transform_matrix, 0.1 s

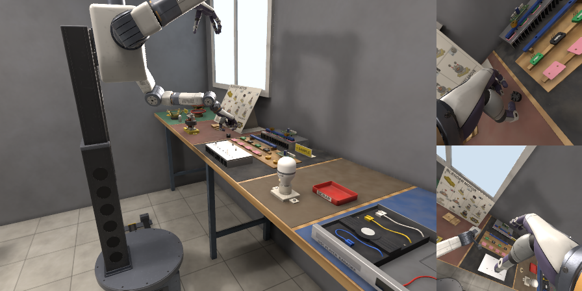R 449 47 1373, 0 0 -100, 100 0 0, 96, tips 15 -12 123, 21 106 124, 4 106 125, -13 107 122, -28 104 102. L 589 109 836, 0 0 -100, -98 20 0, 23, tips 16 -20 106, 16 -73 107, 6 -43 74, -10 -40 66, -21 -39 60. Camera -48 -1210 1237, 38 87 -31, 91 -40 -3
right matrix: 0.001 1.000 0.000 0.449 1.000 -0.001 0.001 0.047 0.001 0.000 -1.000 1.373; gripper: 0.096; thumb: 0.015 -0.012 0.123; index: 0.021 0.106 0.124; middle: 0.004 0.106 0.125; ring: -0.013 0.107 0.122; little: -0.028 0.104 0.102
left matrix: -0.198 -0.980 -0.003 0.589 -0.980 0.198 0.002 0.109 -0.001 0.004 -1.000 0.836; gripper: 0.023; thumb: 0.016 -0.020 0.106; index: 0.016 -0.073 0.107; middle: 0.006 -0.043 0.074; ring: -0.010 -0.040 0.066; little: -0.021 -0.039 0.060

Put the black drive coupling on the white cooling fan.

left matrix: -0.190 -0.982 -0.004 0.589 -0.982 0.190 0.002 0.109 -0.001 0.004 -1.000 0.823; index: 0.016 -0.074 0.107
